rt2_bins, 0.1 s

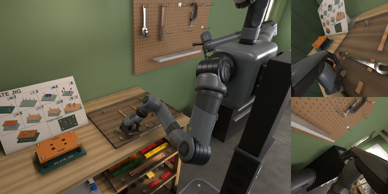R 474 -470 296, -5 -36 -93, 49 -82 29, 96, tips 17 -13 122, 29 106 123, 6 107 125, -18 107 121. L 396 361 28, 0 1 -100, -53 -85 -1, 11, tips 17 -27 108, 26 -66 109, 6 -44 75, -13 -40 66. Base. Camera -226 828 687, 64 -59 -49, -67 -74 1

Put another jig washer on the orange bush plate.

0 128 128 128 128 128 128 0 128 128 128 128 128 128 128 128 128 128 128 128 128 128 126 127 128 128 225 128 128 128 128 128 128 128 128 128 128 128 128 128 128 128
